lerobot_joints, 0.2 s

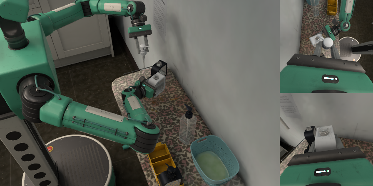R joints 72 33 -111 111 -27 -57 -72, 626 -25 851, 88 43 -20, 44 -90 1, 50. L joints 78 37 -69 99 -72 73 141, 578 43 1024, -10 -64 -76, -99 15 1, 31. Torso joints 594. Base. Camera 235 -1018 1882, 19 67 -72, 94 -34 -6
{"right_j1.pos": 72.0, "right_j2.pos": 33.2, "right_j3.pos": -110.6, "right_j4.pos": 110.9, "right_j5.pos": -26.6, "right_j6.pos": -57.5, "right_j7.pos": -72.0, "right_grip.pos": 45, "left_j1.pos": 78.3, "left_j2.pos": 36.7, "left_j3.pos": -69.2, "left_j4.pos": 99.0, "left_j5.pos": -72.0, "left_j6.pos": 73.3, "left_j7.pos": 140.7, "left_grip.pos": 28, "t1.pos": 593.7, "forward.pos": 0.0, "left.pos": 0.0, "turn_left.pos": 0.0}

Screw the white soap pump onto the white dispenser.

{"right_j1.pos": 70.7, "right_j2.pos": 35.3, "right_j3.pos": -111.6, "right_j4.pos": 115.8, "right_j5.pos": -28.6, "right_j6.pos": -60.8, "right_j7.pos": -72.8, "right_grip.pos": 36, "left_j1.pos": 79.1, "left_j2.pos": 31.0, "left_j3.pos": -70.7, "left_j4.pos": 96.5, "left_j5.pos": -74.4, "left_j6.pos": 71.5, "left_j7.pos": 143.7, "left_grip.pos": 20, "t1.pos": 593.7, "forward.pos": 0.1, "left.pos": 0.0, "turn_left.pos": 0.0}
